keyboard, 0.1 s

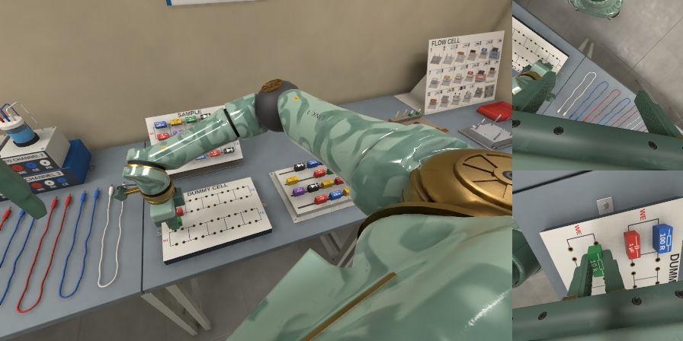R -221 526 315, 0 100 0, -31 0 95, 16. L -266 181 86, 0 100 0, -72 0 -69, 110. Base. Head -44 46. Camera 596, 0 72 69, 100 0 0

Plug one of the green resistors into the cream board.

R> f2 x16
